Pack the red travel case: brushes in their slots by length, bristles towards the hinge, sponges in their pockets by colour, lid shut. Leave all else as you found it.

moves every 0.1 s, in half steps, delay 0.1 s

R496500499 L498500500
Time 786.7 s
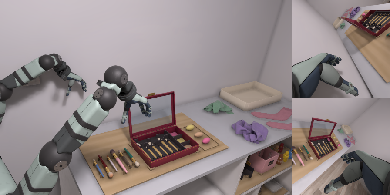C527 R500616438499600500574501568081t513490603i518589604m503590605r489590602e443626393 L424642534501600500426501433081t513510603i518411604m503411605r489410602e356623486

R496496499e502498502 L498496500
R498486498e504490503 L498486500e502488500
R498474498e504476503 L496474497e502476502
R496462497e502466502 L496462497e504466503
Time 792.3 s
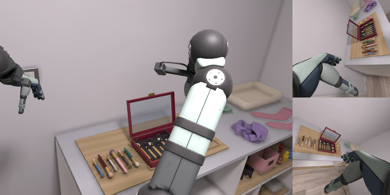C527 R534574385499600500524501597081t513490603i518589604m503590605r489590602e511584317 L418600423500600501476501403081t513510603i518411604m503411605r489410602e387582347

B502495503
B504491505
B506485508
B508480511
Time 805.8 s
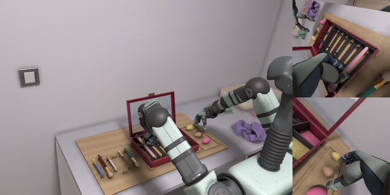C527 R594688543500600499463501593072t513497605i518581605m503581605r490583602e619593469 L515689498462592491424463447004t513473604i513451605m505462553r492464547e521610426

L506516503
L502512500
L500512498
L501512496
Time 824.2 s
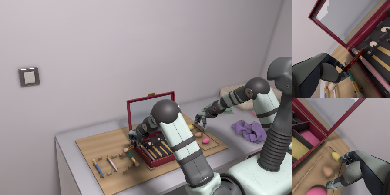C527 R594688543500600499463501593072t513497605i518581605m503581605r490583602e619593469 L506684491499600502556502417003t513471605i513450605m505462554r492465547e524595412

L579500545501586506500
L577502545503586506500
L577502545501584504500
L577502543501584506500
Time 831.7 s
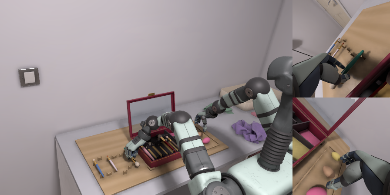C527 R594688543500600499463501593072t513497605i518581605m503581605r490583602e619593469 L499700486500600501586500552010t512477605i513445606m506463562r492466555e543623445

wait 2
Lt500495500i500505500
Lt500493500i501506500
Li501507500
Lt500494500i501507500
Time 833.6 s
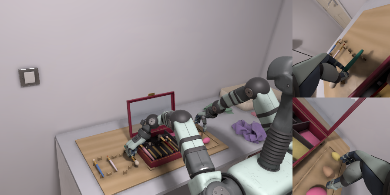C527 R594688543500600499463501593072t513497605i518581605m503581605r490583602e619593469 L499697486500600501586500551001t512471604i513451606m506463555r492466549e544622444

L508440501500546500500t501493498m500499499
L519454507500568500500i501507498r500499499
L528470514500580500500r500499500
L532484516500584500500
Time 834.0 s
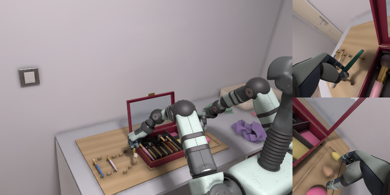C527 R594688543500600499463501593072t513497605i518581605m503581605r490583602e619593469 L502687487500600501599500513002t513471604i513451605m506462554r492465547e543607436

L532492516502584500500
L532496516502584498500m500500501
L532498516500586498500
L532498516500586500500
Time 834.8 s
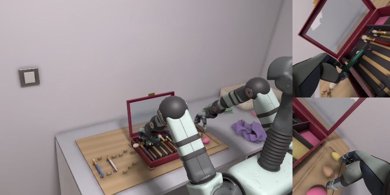C527 R594688543500600499463501593072t513497605i518581605m503581605r490583602e619593469 L517685496499600502540503409002t513471604i513451605m506462554r492464548e530594416

L536502517501586506500
L536504517501586506500
L534510517501586506500
L532514516501586506500
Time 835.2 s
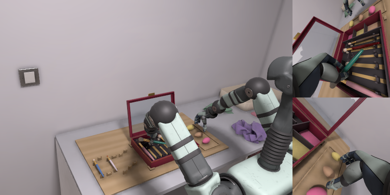C527 R594688543500600499463501593072t513497605i518581605m503581605r490583602e619593469 L524685501496600505477504403002t513471604i513451605m506462554r492464548e523598415

L528518514501582506500
L523522511501578506500
L515520506501564504500
L510514501502544502500
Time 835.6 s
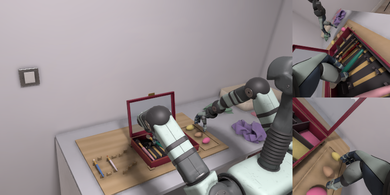C527 R594688543500600499463501593072t513497605i518581605m503581605r490583602e619593469 L530690504495599509426502433002t513471604i513451605m506462554r492464548e520607422

L506508499500524500500
L504502499500510500500
hold
hold
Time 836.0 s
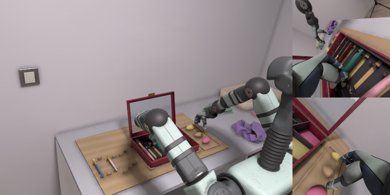C527 R594688543500600499463501593072t513497605i518581605m503581605r490583602e619593469 L531692504495599510416501446002t513471604i513451605m506462554r492464548e520612426

L500498498
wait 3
L502504498500502502500
L502512498502504502500
L502514498
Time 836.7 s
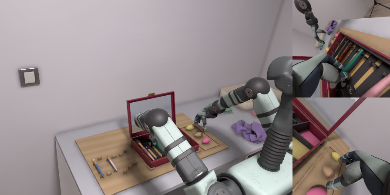C527 R594688543500600499463501593072t513497605i518581605m503581605r490583602e619593469 L531692504495599510415501447002t513471604i513451605m506462554r492464548e520612426

L500512498500500500500
L500512498496500499500
L500510498494500497500
L500508500495500495500
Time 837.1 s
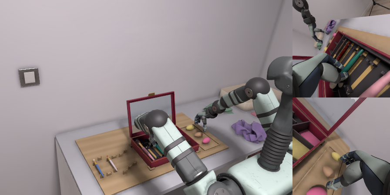C527 R594688543500600499463501593072t513497605i518581605m503581605r490583602e619593469 L530695504495599509415501447002t513471604i513451605m506462554r492464548e520614427

L500506500495500495500
hold
hold
hold
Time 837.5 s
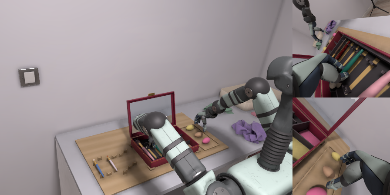C527 R594688543500600499463501593072t513497605i518581605m503581605r490583602e619593469 L530697504498600506415501447002t513471604i513451605m506462554r492464548e519616428

L503500496t501497499i501503499
L502502498t501500500i500501500
Lt500501500i500499500
hold
Lt500501500i500499500
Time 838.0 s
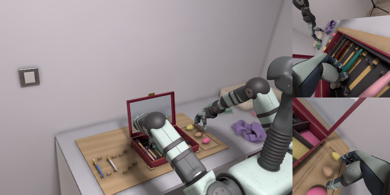C527 R594688543500600499463501593072t513497605i518581605m503581605r490583602e619593469 L530697505498600506415501447004t513472605i513450606m506462554r492464548e519617429

Lt500501500i500499500
L501496496t500503500i500497500
L501492496t500502500
L500482498i499498500m500500501r500501502
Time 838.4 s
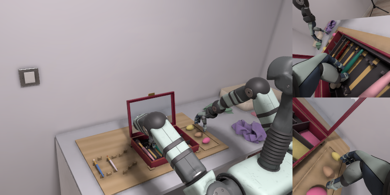C527 R594688543500600499463501593072t513497605i518581605m503581605r490583602e619593469 L531697504498600506415501447006t513474605i513448606m506462555r492464548e519616428

L500470498m500500502r500501504
L497456495m500502504r500501505
L486450488m500501503r500501504
L459460474r500501504
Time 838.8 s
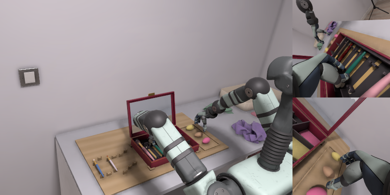C527 R594688543500600499463501593072t513497605i518581605m503581605r490583602e619593469 L530691504498600506415501447008t513475605i513446606m506463557r492465551e520613427

L433478461498500500500m500500502
L410490447
L397498440
L393500439498500500500m499500502
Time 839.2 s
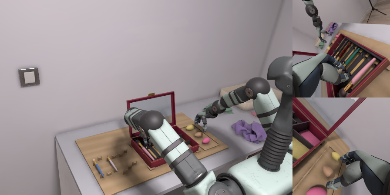C527 R594688543500600499463501593072t513497605i518581605m503581605r490583602e619593469 L517685496498600505415501447007t513475605i513446606m506464559r492466555e514611420

L393500439
L394500437498500498500
L394500437m500500502
L393500439498502500500
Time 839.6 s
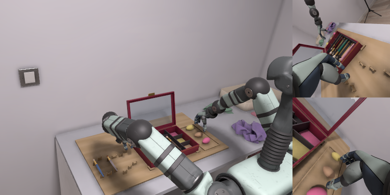C527 R594688543500600499463501593072t513497605i518581605m503581605r490583602e619593469 L493685483499600505415501447007t513475605i513446606m505464561r492466555e505616411

L397500441496502499500
L406506447e474572496
L422514453498500498500
L450516467498500498500
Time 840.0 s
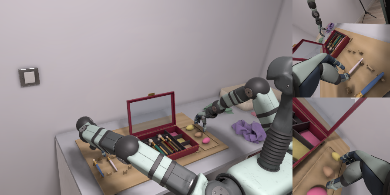C527 R594688543500600499463501593072t513497605i518581605m503581605r490583602e619593469 L469687470499600503415501448007t513475605i513446606m505464563r492466555e497629407

L474518480
L493510493
hold
hold
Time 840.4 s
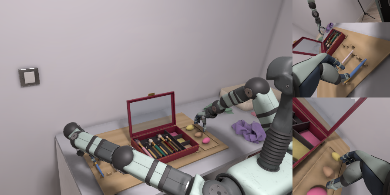C527 R594688543500600499463501593072t513497605i518581605m503581605r490583602e619593469 L461690466501600502415502448007t513475605i513446606m505464563r492466555e496639408

hold
hold
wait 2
L508496499
hold
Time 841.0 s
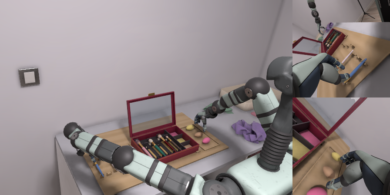C527 R594688543500600499463501593072t513497605i518581605m503581605r490583602e619593469 L461690466500600502415501448007t513475605i513446606m505464563r492466555e496639409

hold
hold
L506510499
L506522499500500502500
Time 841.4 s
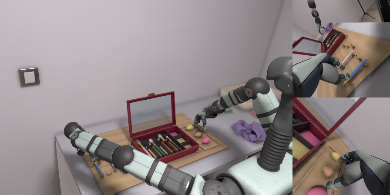C527 R594688543500600499463501593072t513497605i518581605m503581605r490583602e619593469 L462690466500600502415501448007t513475605i513446606m505464563r492466555e496639408

L506534499
L504538499
L504530499
L505518497
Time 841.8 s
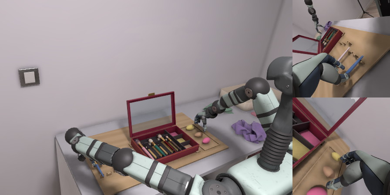C527 R594688543500600499463501593072t513497605i518581605m503581605r490583602e619593469 L462698466500600502415501448007t513475605i513446606m505464563r492466555e496642409

L506508497
hold
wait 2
Lt500496500i501505500
Lt500494500i501506500
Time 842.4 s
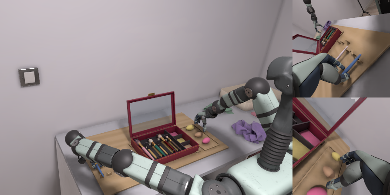C527 R594688543500600499463501593072t513497605i518581605m503581605r490583602e619593469 L462700466500600502415501448007t513475605i513446606m505464563r492466555e496643409

Li501507500
Lt500495500i501507500
Lt500500499
Lt501495498i501506498m500500499
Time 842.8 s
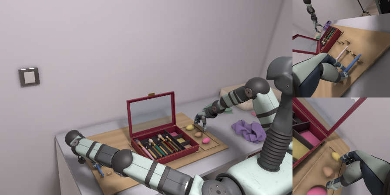C527 R594688543500600499463501593072t513497605i518581605m503581605r490583602e619593469 L462700466500600502415501448001t513471605i513452606m505464563r492466555e496643409

Lt501490497i501509496m500500498r500500498
Lt501485495i501511495m500500497
Lm500500497r500500497
Lt501487496m500500497
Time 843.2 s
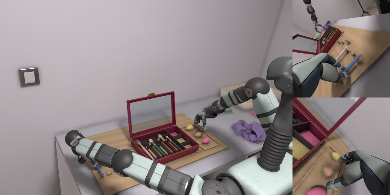C527 R594688543500600499463501593072t513497605i518581605m503581605r490583602e619593469 L462700466500600502415501448000t513470605i513453606m505464561r492466554e496643409

Li502512495m500500497r500500498
Lr500500498
Lm500500497r500500498
L504490499t501490497i502510497r500500498
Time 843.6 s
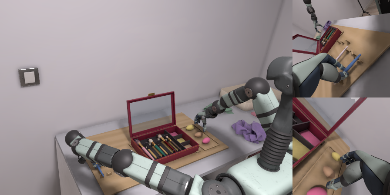C527 R594688543500600499463501593072t513497605i518581605m503581605r490583602e619593469 L462700466500600502415501448000t513470605i513453606m505464557r492466551e496643409

L504476499t501491497i502509497m500500497r500500498
L506458499t501492497i501508497r500499498
L508442499t501493498i501508497m500499499
L521442507
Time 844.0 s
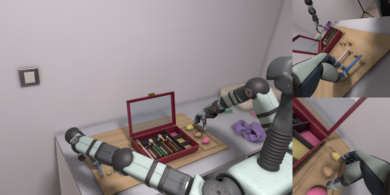C527 R594688543500600499463501593072t513497605i518581605m503581605r490583602e619593469 L462695466500600502415501448000t513470604i514453606m505463554r492466549e496641409

L546456518t501493498i501507498r500499500
L574472532i501506498m500500501
L599486544502500502500t501493498r500500501
L614494550
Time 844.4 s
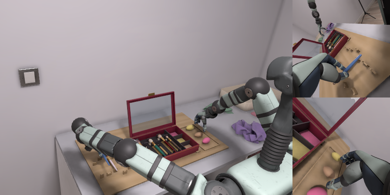C527 R594688543500600499463501593072t513497605i518581605m503581605r490583602e619593469 L470686470500600502415501448000t512470605i513453606m505463554r492465548e498629407

L618498552502498500500m500500501
L616498552504498501500
L614498552506498503500t501494498
L614498552506498503500r500500501
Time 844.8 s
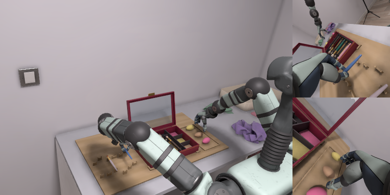C527 R594688543500600499464501593072t513497605i518581605m503581605r490583602e619593469 L495686482499600504415501447000t512470605i514453606m505463555r492465549e506614411

L614500552506498503500
L601508546506498503500e534488531
L578520535506498503500
L550526521
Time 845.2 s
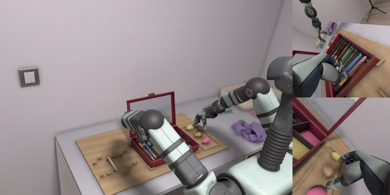C527 R594688543500600499463501593072t513497605i518581605m503581605r490583602e619593469 L518686494496600507416501446000t513470604i514453606m505463556r492465550e515608418

L525524509
L510516501502500500500
hold
hold
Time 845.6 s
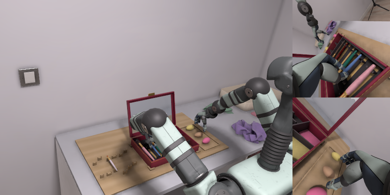C527 R594688543500600499463501593072t513497605i518581605m503581605r490583602e619593469 L525691497495600509416501445000t513471604i514453606m505463556r492465550e518609421

hold
hold
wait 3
L498500498
hold
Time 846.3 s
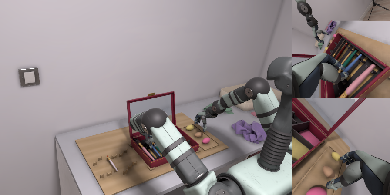C527 R594688543500600499463501593072t513497605i518581605m503581605r490583602e619593469 L525692497495599509416501445000t513471604i514453606m505463556r492465550e518609421

hold
hold
L502502500500498500500
L502506500500496500500
L502510498
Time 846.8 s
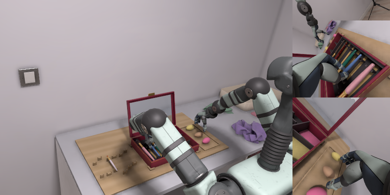C527 R594688543500600499463501593072t513497605i518581605m503581605r490583602e619593469 L525692497495599509417501445000t513471604i514453606m505463556r492465550e517609421

L502510498
L500510498498500498500
L500510500496500497500
L500508500494500497500
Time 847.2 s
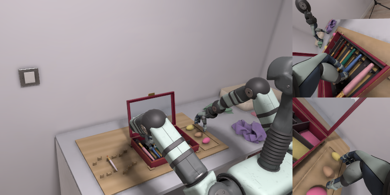C527 R594688543500600499463501593072t513497605i518581605m503581605r490583602e619593469 L525694497496600508417501444000t513471604i514453606m505463556r492465550e517611422

L502506500492500497500
L502502498496500497500
hold
L500500498
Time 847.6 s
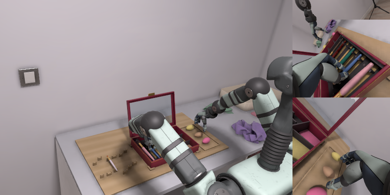C527 R594688543500600499463501593072t513497605i518581605m503581605r490583602e619593469 L525696498498600504417501444000t513471604i514453606m505463556r492465550e516613423

hold
Lt501495499i500504499
Lt500498500i500502500
L502500498t500501500i500499500
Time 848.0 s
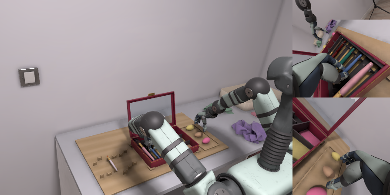C527 R594688543500600499463501593072t513497605i518581605m503581605r490583602e619593469 L525696498498600504417501444000t513471604i513452606m505463556r492465550e516613424

hold
Lt500501500
Lt500501500i500499500
Lt500503500i500497500
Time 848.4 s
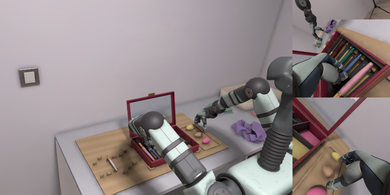C527 R594688543500600499463501593072t513497605i518581605m503581605r490583602e619593469 L525696498498600504417501444003t512472605i514451606m505463556r492465550e516613424

L500496498
L500492498t500501500i499497500m500500501r500500501
L500482498t500499500m500501503r500501503
L501470496m500501503r500501504
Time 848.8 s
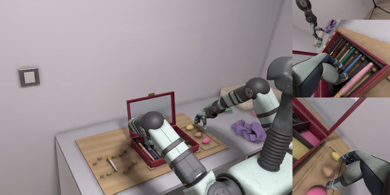C527 R594688543500600499463501593072t513497605i518581605m503581605r490583602e619593469 L525695498498600504417501444006t512474605i513448606m505463556r492465551e516613423

L495458493m500501503r500501504
L482452487m500501503
L453462475m500500502
L424480463m500500502
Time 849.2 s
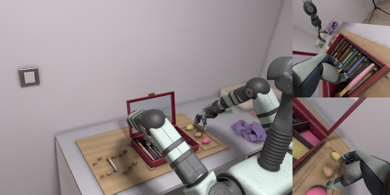C527 R594688543500600499463501593072t513497605i518581605m503581605r490583602e619593469 L522687496498600505417501444005t512473605i513448606m505464560r492466555e516609420

L401492454498502498500
L390498449m500499501
L386500446498504500500m500499501
L390500447498504500500
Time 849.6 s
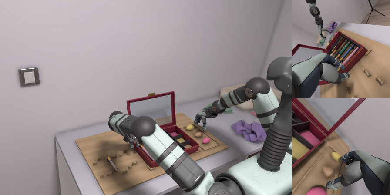C527 R594688543500600499463501593072t513497605i518581605m503581605r490583602e619593469 L499685486499600504417501445005t512473605i513448606m505464562r492466555e509612413

L400506450496504499500
L415514458498504500500
L443518472498504500500
L472518484
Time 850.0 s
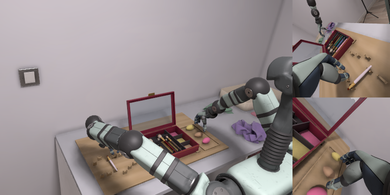C527 R594688543500600499463501593072t513497605i518581605m503581605r490583602e619593469 L478688476500600502415501447005t512473605i513448606m505463562r492466555e500624409

L491510493
hold
hold
hold
hold
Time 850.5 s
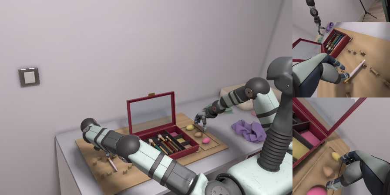C527 R594688543500600499463501593072t513497605i518581605m503581605r490583602e619593469 L476690475500600502415501448005t512473605i513448606m505463562r492466555e499628409

hold
hold
L506498499
L508498499
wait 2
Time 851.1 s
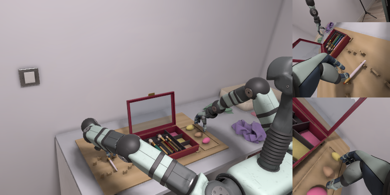C527 R594688543500600499463501593072t513497605i518581605m503581605r490583602e619593469 L476690475500600502414501448005t512473605i513448606m505463562r492466555e499628409

L502498498
Lt500501500
L502508498t500502500i500499500
L502522498
L502536498
L502542498
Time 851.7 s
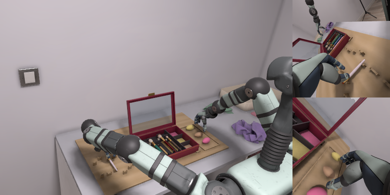C527 R594688543500600499463501593072t513497605i518581605m503581605r490583602e619593469 L476692475500600502414501448007t512475605i513447606m505463562r492466555e499629410

L504532499
L504520499
L505508497
hold
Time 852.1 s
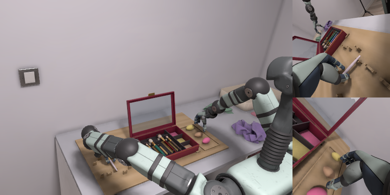C527 R594688543500600499463501593072t513497605i518581605m503581605r490583602e619593469 L476699475500600502414501448007t512475605i513447606m505463562r492466555e498633411

hold
hold
Lt500497500i500504500
Lt501494500i501507500
Li501507500
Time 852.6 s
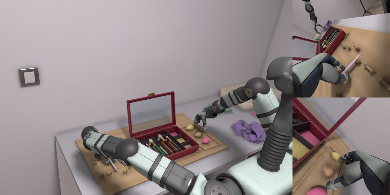C527 R594688543500600499463501593072t513497605i518581605m503581605r490583602e619593469 L476700475500600502414501448007t512475605i513447606m505463562r492466555e498633411

Lt500494500i501508499
Lt500498500i500504499
Lt500494498i501508497m500500499
Lt501490496i502511496m500500497r500500498
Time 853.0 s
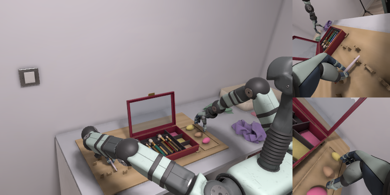C527 R594688543500600499463501593072t513497605i518581605m503581605r490583602e619593469 L476700475500600502415501448000t513471605i513453606m505463562r492466555e498633411

Lt501487495i502512495
Lm500500497r500500497
Lt501487496i502513496m500500497
Lt501488496i502513495r500500498
